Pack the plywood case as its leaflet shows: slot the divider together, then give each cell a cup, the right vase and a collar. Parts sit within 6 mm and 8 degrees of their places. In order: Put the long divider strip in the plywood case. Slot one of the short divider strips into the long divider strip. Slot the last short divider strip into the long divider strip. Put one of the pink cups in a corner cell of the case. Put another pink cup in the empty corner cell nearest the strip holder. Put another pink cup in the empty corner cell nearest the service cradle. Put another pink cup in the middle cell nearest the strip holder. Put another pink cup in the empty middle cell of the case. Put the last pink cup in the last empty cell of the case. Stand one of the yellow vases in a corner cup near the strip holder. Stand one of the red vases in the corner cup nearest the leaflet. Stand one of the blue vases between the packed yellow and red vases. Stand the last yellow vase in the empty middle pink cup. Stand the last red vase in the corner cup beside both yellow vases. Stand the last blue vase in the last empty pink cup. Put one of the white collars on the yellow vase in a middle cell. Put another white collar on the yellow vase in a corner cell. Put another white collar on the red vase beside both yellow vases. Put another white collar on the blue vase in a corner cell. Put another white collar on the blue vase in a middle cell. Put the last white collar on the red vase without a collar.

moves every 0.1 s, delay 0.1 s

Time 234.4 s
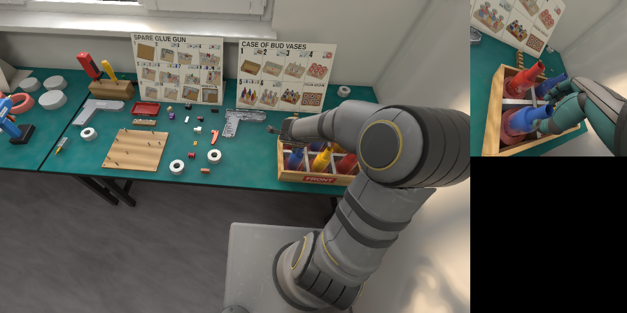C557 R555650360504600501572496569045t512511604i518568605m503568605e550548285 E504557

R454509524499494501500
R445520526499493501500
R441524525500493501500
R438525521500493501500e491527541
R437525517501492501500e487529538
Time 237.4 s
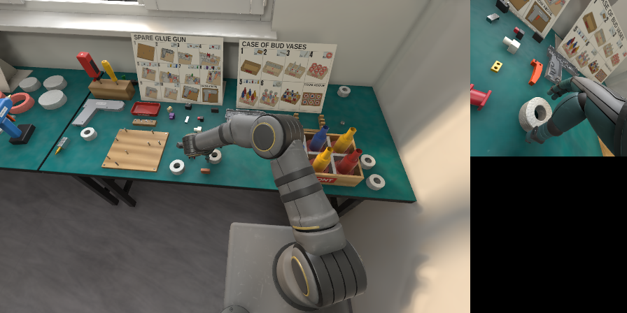C557 R478683372500600500548500588072t512496604i518582605m503581605e522587319 E504557

R501511500
hold
hold
Rt500503500i500496500m500497500
Rt500505500i500494500m500495500
Rt500505500i500494500
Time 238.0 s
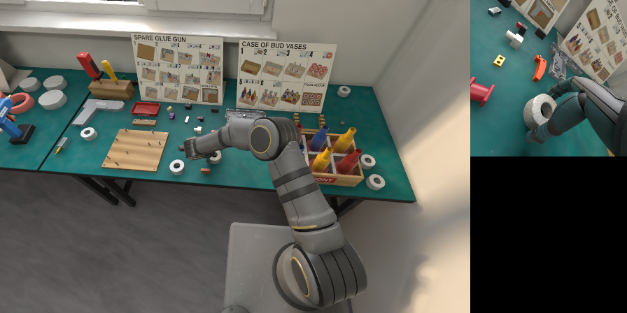C557 R478686372500600500548500588069t512498604i518580605m503580605e521589320 E504557

Rt500505500i500494500m500495500
Rt500505500i500494500m500495500
Rt500505500i500494500m500495500
Rt500505500i500494500m500495500
Rt500501500i500498500m500495500
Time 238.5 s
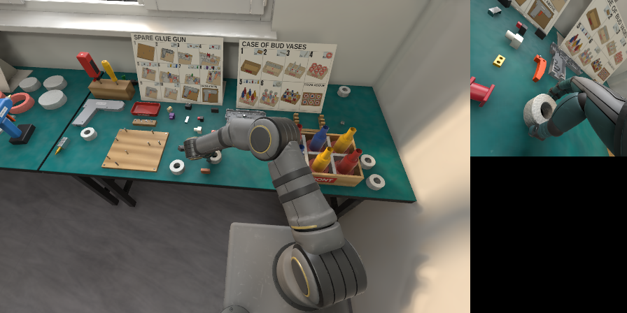C557 R478686372500600500548500588054t512505604i518571605m503572605e521589320 E504557

Ri500500501m500495500
Rt500502500i500498500m501500500
Rt500508500i500496500m501500500
Rt500509500i500495499
Rm500498500
